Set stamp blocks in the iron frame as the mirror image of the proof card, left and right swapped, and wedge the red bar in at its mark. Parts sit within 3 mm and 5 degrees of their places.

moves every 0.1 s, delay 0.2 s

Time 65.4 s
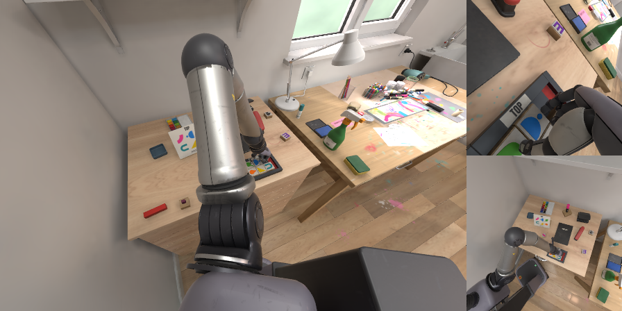C551 R529641361477597492590524537030t512510604i513569605m505537562r492534555e490528330 E417552

R464470505499491494500
R447476507498487491500t500496500i500504500e428506469
R435486508498484489500t500494500i500505500e421519465
R431494509498483489500e422529461
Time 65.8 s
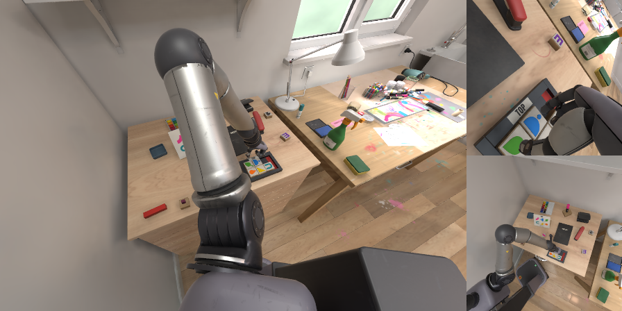C551 R522633362482598490588521543030t512510604i513569605m505537562r492534555e482526325 E417552

R431499508498483489500i500502500e430536458
R432502508499483489500i500501500
R435507507499484489500
R439511507500485490500
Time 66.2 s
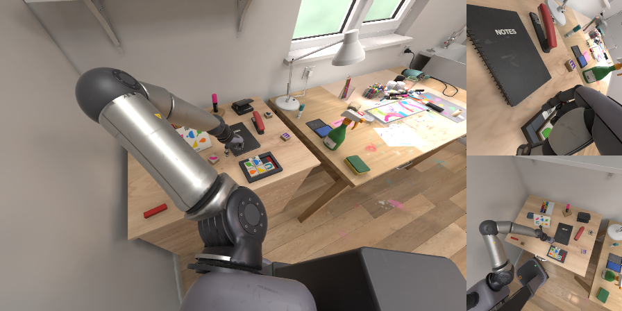C551 R500631366499599485579510560038t512504605i513574605m505537562r492534555e455534311 E417552

R452515505500488492500e471541472
R466517503500491495500e481534482
R482513501
hold
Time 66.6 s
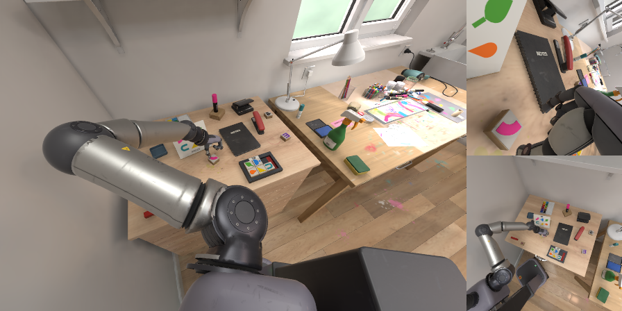C551 R480635368513598486569501572039t512504604i513574605m505537562r492534555e440549298 E417552

R499501500501500500500
hold
hold
R503504497t500503500i500498500
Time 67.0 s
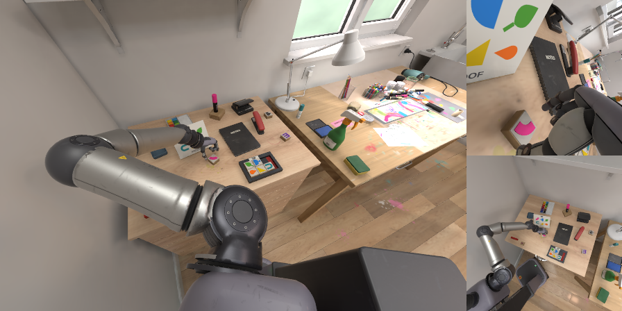C551 R477638369515598487567500574039t512504604i513574605m505537562r492534555e437554296 E417552

R505510496500501500500t500504500i500496500
R505515495t500503500i500497500
R503516497t500502500i500497500
R501513498t501508500i501492500m500500498r500500499
